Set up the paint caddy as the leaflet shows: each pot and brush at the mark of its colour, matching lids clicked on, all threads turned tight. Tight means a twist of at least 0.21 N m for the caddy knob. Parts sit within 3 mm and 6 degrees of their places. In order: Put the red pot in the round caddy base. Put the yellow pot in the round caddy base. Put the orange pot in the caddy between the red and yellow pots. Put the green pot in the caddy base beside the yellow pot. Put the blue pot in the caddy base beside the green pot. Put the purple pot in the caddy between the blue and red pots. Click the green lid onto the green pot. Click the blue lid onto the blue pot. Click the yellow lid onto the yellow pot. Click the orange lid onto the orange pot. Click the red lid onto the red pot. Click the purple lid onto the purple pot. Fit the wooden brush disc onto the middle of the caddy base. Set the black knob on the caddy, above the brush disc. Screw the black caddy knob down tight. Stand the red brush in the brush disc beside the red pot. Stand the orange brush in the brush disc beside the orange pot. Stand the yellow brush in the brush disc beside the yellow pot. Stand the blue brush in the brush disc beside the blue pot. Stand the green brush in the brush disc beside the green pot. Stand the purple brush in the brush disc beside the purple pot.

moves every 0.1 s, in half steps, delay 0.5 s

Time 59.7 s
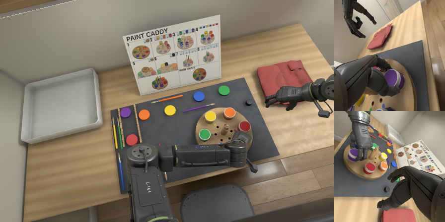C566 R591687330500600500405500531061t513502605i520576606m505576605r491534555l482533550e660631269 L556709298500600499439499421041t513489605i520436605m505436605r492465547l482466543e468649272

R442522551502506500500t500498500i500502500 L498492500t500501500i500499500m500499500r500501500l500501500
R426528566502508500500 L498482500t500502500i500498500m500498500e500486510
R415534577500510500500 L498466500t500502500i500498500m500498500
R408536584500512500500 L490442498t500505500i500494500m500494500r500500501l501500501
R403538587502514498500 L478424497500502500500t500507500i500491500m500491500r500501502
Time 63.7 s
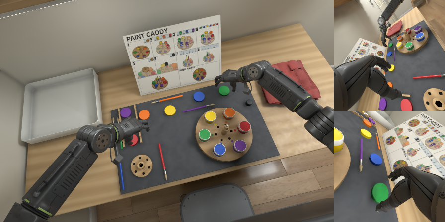C566 R550712369500600500412500547072t512497605i520582606m505582605r491534555l482533550e606652297 L458672301500600501427501432061t513498605i520424605m505424606r492467555l482467550e416606220

R501534496i500496500m500495500
R503534497t500503500i500496500m500495500
R503526497t500504500i500496500m500495500
R502516498i500496500m500495500
Rt500503500i500496500m500495500
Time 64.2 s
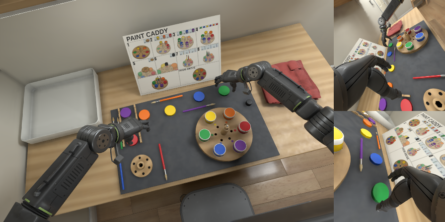C566 R550713369500600500412500547067t513499605i520579606m505579605r491534555l482533550e606652297 L458672301500600501427501432061t513498605i520424605m505424606r492467555l482467550e416606220

Rt500503500i500496500m500495500
Rt500503500i500496500m500495500
Rt500500499i500496500m500498500 L502498498
Rt500499500i500496500m500501500
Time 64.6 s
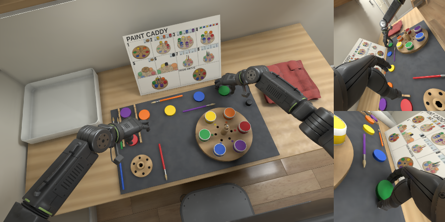C566 R550719369500600500411500546057t513504605i520574606m505573605r491534555l482533550e603653297 L458672301500600501427501432061t513498605i520424605m505424606r492467555l482467550e416606220

Rt500499500i500499500m500501500
Rt501521499i500492499m500491498r500500499
Rt503539492i499484497m499482495r500500497l501500498
R501490496t504548483i498477494m499477492
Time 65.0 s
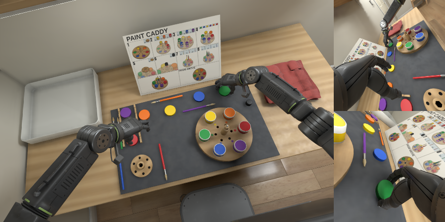C566 R550719369500600500411500546051t513505605i520569606m505569605r491534555l482533550e602653297 L458672301500600501427501432061t513498605i520424605m505424606r492467555l482467550e416606220

R501476496t504546484
R496454489500498498500t504546482i497474493m500475491r500500498l501500498
R489434475498494498500r500500498
R476426450499488496500r500500498l500500498
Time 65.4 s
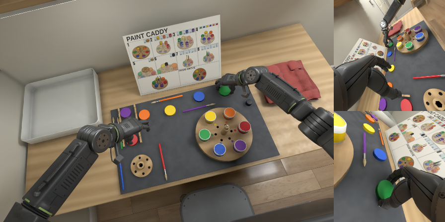C566 R550719369500600500411500546048t513507605i520568606m505567605r491534555l482533549e602653297 L458672301500600501427501432061t513498605i520424605m505424606r492467555l482467550e416606220

R462430420497484493500
R451440399496482491500r500500498l500500498
R444454385496480491500
R439464380496478491500
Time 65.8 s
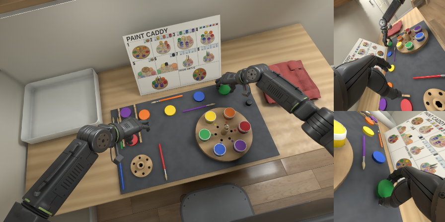C566 R549716369500600500411500546046t513509605i520568605m504567605r491534552l483533547e605653297 L458672301500600501427501432061t513498605i520424605m505424606r492467555l482467550e416606220

R437472376496476491500r500501498l500501499
R438476374494476490500
R438480374494478490500
R439484378495480493500e481502504
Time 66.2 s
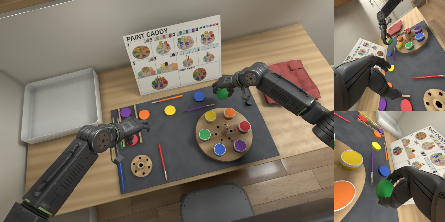C566 R542703355505600499407505538045t513509604i520567605m503567605r492534550l482533545e612653294 L459672301500600501427501432061t513498605i520424605m505424606r492467555l482467550e416606220

R443490387495482493500e481492512
R452502403497486495500e482486518
R464516422497490495500e483492513
R477526448
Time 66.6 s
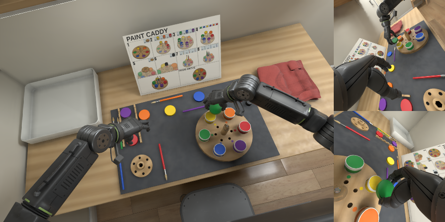C566 R532698334511599499404511525045t513509604i520567605m503567605r492535548l482534543e613655292 L458672301500600501427501432061t513498605i520424605m505424606r492467555l482467550e416606220

R488528471498496500500
R497522487t503546482r500501499l500501499
hold
hold
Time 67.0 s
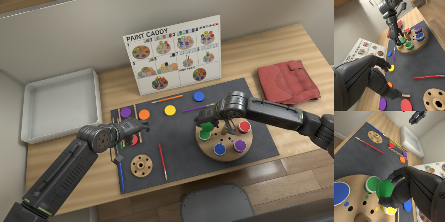C566 R522698316515599499402515516045t513509604i520567605m503567605r492535548l482534543e610655293 L458672301500600501427501432061t513498605i520424605m505424606r492467555l482467550e416606220

hold
hold
hold
hold
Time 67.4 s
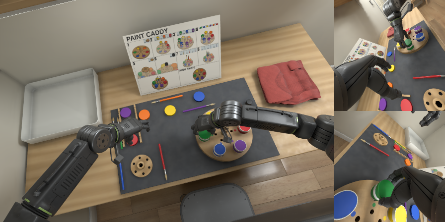C566 R520702311516599498402516513045t513509604i520567605m503567605r492535547l482534543e608656293 L458672301500600501427501432061t513498605i520424605m505424606r492467555l482467550e416606220

hold
R498504500498500498500
R496508499497500497500
R496510499
R500510500498500498500
R504508499
R511506498500500500500
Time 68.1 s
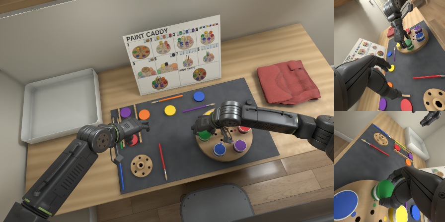C566 R520702311516599498402516513046t512509604i520567605m503567605r492536547l482535542e608656292 L458672301500600501427501432061t513498605i520424605m505424606r492467555l482467550e416606220

R511504496502500509500
R511504496502500517500
R509506498503500523500
R506508499503500525500
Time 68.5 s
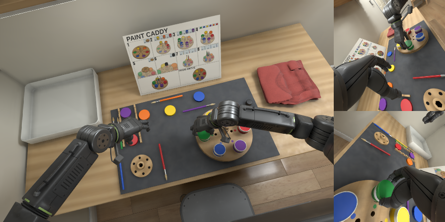C566 R519704311517598496402518513046t512509604i520567605m503567605r492536547l482535542e607656293 L458672301500600501427501432061t513498605i520424605m505424606r492467555l482467550e416606220

R504514499502500519500
R502518498
R500522498
R500524498
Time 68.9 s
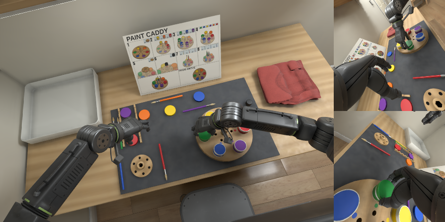C566 R520705311512599497402512513045t512509604i520567605m503567605r492536547l482535542e609657291 L458672301500600501427501432061t513498605i520424605m505424606r492467555l482467550e416606220

Rm501477493
Rt506548483i498477495
R504508499
R504498499
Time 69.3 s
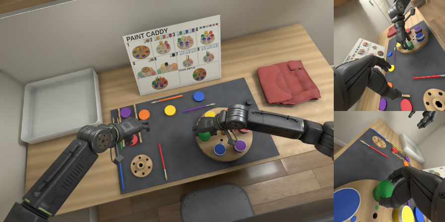C566 R520707311502600498401502513045t512508604i520567605m503566605r492536547l482535542e613659288 L459671301500600501427501432061t513498605i520424605m505424606r492467555l482467550e416606220

R503492497
R503486497
R503484497
Rt505547483i498475493m500476491
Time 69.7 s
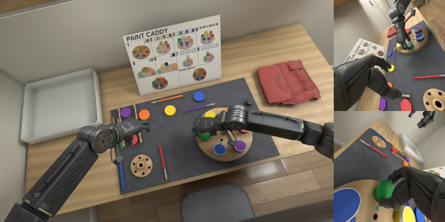C566 R520708311501600499401501513046t512507604i520566605m504565604r492536547l482535542e613659288 L459671301500600501427501432061t513498605i520424605m505424606r492467555l482467550e416606221

R502490498
hold
hold
hold
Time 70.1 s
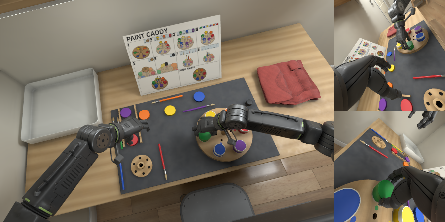C566 R520706311502600498401502513046t512508604i520567605m504567605r492536547l482535542e614659288 L458672301500600501427501432061t513498605i520424605m505424606r492467555l482467550e416606220

R500506498t503537490i497482496m501482494
R500510498t501513499i499494499m501493499
R502510498t500499500i500501500m499500500
R502504498t500499500m499501500
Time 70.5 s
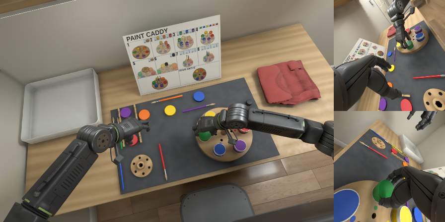C566 R520705311502600498401502513045t512508604i521566605m503566605r492536547l482535542e614658289 L458672301500600501427501432061t513498605i520424605m505424606r492467555l482467550e416606220

Rt500499500i500502500m499502500
R502494498t500499500i500502500m500502500
R502482498t500496499i500505500m500505500r500499501l500500501
R502470502500502500500t501493499i500510500m501510500r500498503l500499503
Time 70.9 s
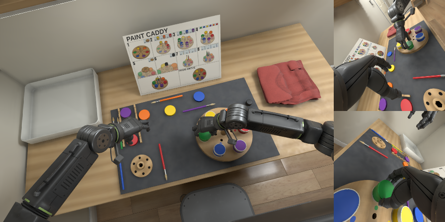C566 R520706311502600498401502513047t512507604i521567605m504567605r492536547l482535542e614658288 L458672301500600501427501432061t513498605i520424605m505424606r492467555l482467550e416606220

R501462523500508500500t501491500i499513500m502514500r500499505l501498505
R501462551500514500500t500495501i499508500m502509500l500499503
R500474584502522500500m501503500r500500502
R499488608502530500500t500501500r500500502l500500501
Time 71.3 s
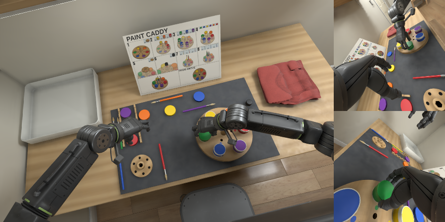C566 R520706311502600498401502513052t512504604i521569605m503569605r492536547l482535542e614659288 L458672301500600501427501432061t513498605i520424605m505424606r492467555l482467550e416606220

R499502623502538502500
R499510627502542502500r500500502l500500501
R500516627503542503500r500500502l500500501
R499522625504540501500l500500501
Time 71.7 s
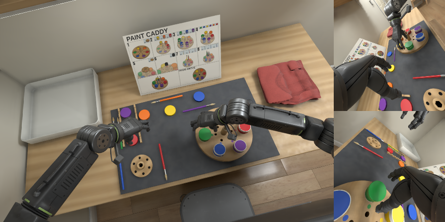C566 R520700316502600498402502518074t512495604i520582606m505582605r492534552l482533547e613657290 L458672301500600501427501432061t513498605i520424605m505424606r492467555l482467550e416606220

R499526615504536501500l501500502
R500530600504530501500r500500501
R502534576504524501500
R502536554504516501500
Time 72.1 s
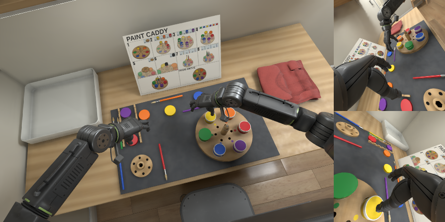C566 R519701337501600498408502539072t512497604i520582606m505582606r492534554l482533548e607655294 L458672301500600501427501432061t513498605i520424605m505424606r492467555l482467550e416606220

R503532531504510501500
R503528515
hold
hold
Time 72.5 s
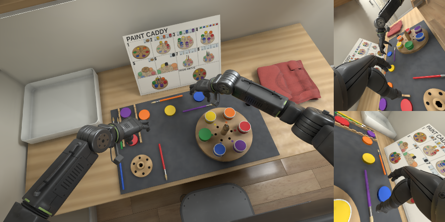C566 R519706357500600498417501556072t512496604i520582606m505582606r492534555l482533550e597652297 L458672301500600501427501432061t513498605i520424605m505424606r492467555l482467550e416606220

R502502498
hold
hold
hold
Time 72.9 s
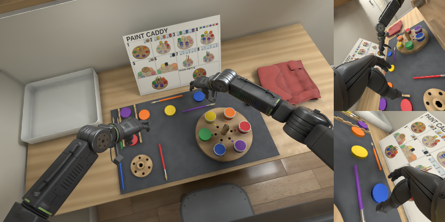C566 R519711362500600499421500561072t512496604i520582606m505582606r492534556l482533550e590651298 L458672301500600501427501432061t513498605i520424605m505424606r492467555l482467550e416606220

R502512498t500506500i500496500m500496500
R502526498500500498500
R502534498t500506500i500496500m500495500
R500534498t500506500i500496500m500495500
R501524496t500506500i500496500m500495500
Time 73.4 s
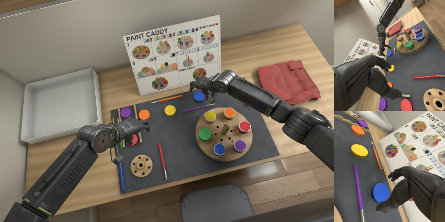C566 R519712362500600500421500561072t512496604i520582606m505582606r492534556l482533550e590652298 L458672301500600501427501432061t513498605i520424605m505424606r492467555l482467550e416606220

R502514498t500506500i500496500m500495500
R502506498t500505500i500496500m500495500
Rt500505500i500496500m500495500
Rt500499500i500496500m501500500
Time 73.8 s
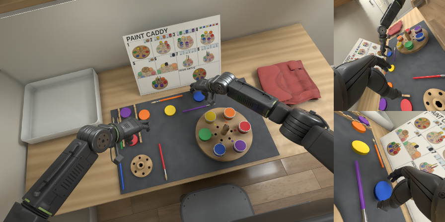C566 R519716362500600500421501561061t513503604i520577606m505577606r492534556l482533550e588652297 L458672301500600501427501432061t513498605i520424605m505424606r492467555l482467550e416606220

Rt500501500i499500500m500499500
Rt501519497i499492499m500491498r500500499l500500499
Rt503537490i499484498m500482496r500500497l500500498
Rt505546482i498477496m499476493
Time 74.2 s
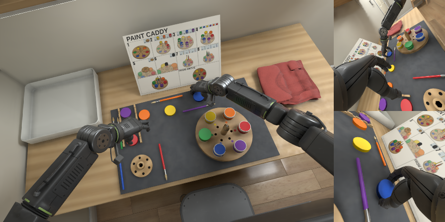C566 R519719362500600500421500561051t513509604i520572606m505572606r492534556l482533550e585652297 L458672301500600501427501432061t513498605i520424605m505424606r492467555l482467550e416606220

Ri498477496r500500498l500500498
R503490497t505545481i497474494m500474492r500500498l501500498
R503476497r500500498
R500454490498496500500r500500498l500500498
R497434477498492498500e538490513
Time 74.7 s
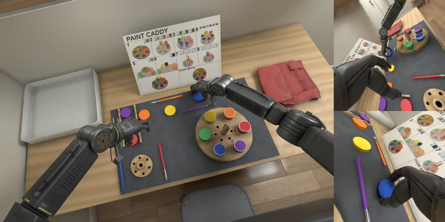C566 R519719363500600500421500561047t513511604i520570605m505571605r492534554l482533549e585652297 L458672301500600501427501432061t513498605i520424605m505424606r492467555l482467550e416606220

R492424451498486498500t504546481i497475495r500500498l500500498
R487428419497482495500
R483442392495478495500r500500498l500501499
R481458375495474493500
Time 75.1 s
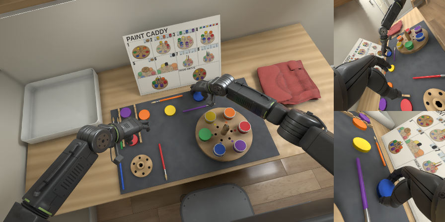C566 R519718362501600500421501561046t513512604i521570605m505570605r492534552l483533546e586652297 L458672301500600501427501432061t513498605i520424605m505424606r492467555l482467550e416606220

R486470368495472493500
R495478364496470491500t506546480r499501499l500501499
R511480365494470490500
R529480367494470490500
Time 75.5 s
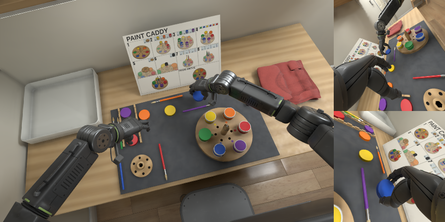C566 R517707356502600499417502556045t512511604i521569605m505570605r492534549l482533544e594652298 L458672301500600501427501432061t513498605i520424605m505424606r492467555l482467550e416606220

R547480371493470492500
R562482378493472492500r500501499
R568488386493474492500e570496481
R568494396495478493500e568494480
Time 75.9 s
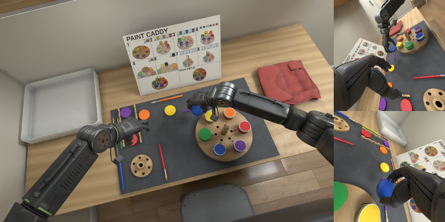C566 R515701334507600499410507542045t512511604i521569605m505570605r492534548l482534544e601655295 L458672301500600501427501432061t513498605i520424605m505424606r492467555l482467550e416606220

R560506413495482495500
R547520435497486495500
R532530456
R518532475
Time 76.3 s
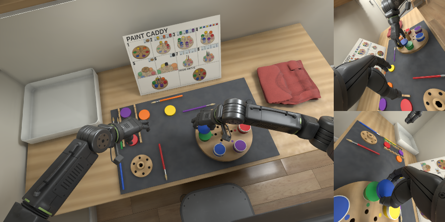C566 R521697313512599498404512526045t512511604i521569605m505570605r491535547l482535543e611657291 L458672301500600501427501432061t513498605i520424605m505424606r492467555l482467550e416606220

R508524490
R503514497
hold
hold
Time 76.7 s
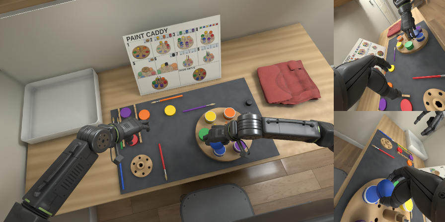C566 R532698298515599498402515515045t512511604i521569605m505570605r491536547l482535543e622656287 L459672301500600501427501432061t513498605i520424605m505424606r492467555l482467550e416606220

hold
hold
hold
hold
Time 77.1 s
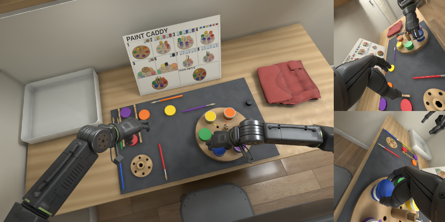C566 R534702295516599498402516513045t512511604i521569605m505570605r491536547l482535543e624657285 L458672301500600501427501432061t513498605i520424605m505424606r492467555l482467550e416606220

R502502498496500499500
R502504498495500497500
R502508500
R502510500
R506508499
R511504496
R513504497500500508500t507546480r500501500
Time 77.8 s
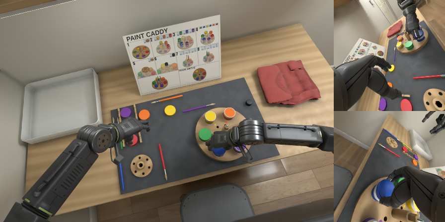C566 R534703295516599497402517513045t512511604i521569605m505570605r491536547l482535543e623657285 L458672301500600501427501432061t513498605i520424605m505424606r492467555l482467550e416606220

R511504496503500515500
R509506498503500523500
R506510499505500526500
R504514499502500519500
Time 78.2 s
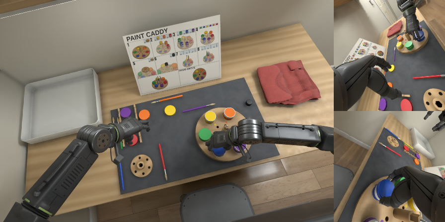C566 R534704295518598496402518513045t512511604i521569605m505570605r491536547l482535543e623657285 L458672301500600501427501432061t513498605i520424605m505424606r492467555l482467550e416606220

R500518498
R500522498
R500524498
R500524498t503547480m500477493
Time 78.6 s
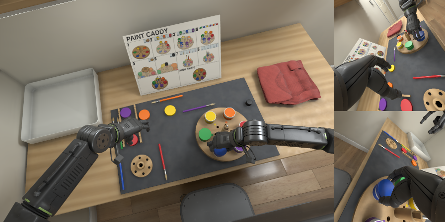C566 R535705295509600497401509513045t514511604i520570605m505570605r492536547l482535543e627657283 L458672301500600501427501432061t513498605i520424605m505424606r492467555l482467550e416606220

R502520498
R502508498
R502498498
R502490498
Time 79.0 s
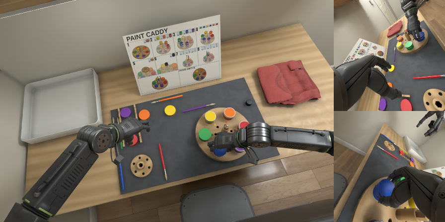C566 R535707295502600498401502513046t515511604i520569605m505569605r492536547l482535543e630657280 L459671301500600501427501432061t513498605i520424605m505424606r492467555l482467550e416606220

R502486498
R502484498
R502486498
hold
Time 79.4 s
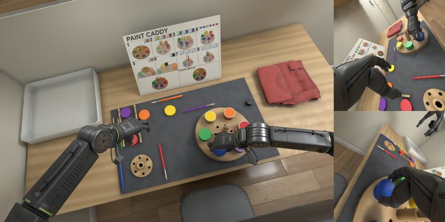C566 R535707295502600498401502513045t515510604i520569605m505569604r492536547l482535543e630657280 L459672301500600501427501432061t513498605i520424605m505424606r492467555l482467550e416606221

hold
Rm500476492
R500498498
hold
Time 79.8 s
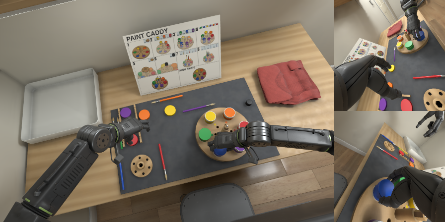C566 R535706295502600497401503513046t514511604i520569605m505569605r492536547l482535543e630657281 L458672301500600501427501432061t513498605i520424605m505424606r492467555l482467550e416606220

hold
R502504498t502526494i499487498m500487497 L508506508t500505500i500495500m500494500
R502510498t500499500i500499500m500499500 L516516522500498500500e502496537
R502510498i500501500m500501500 L527532543500494500500e508502565
Rt500499500i500502500m500502500 L538544562500488502500e512506583
Ri500502500m500502500 L548558578500484502500e521520599
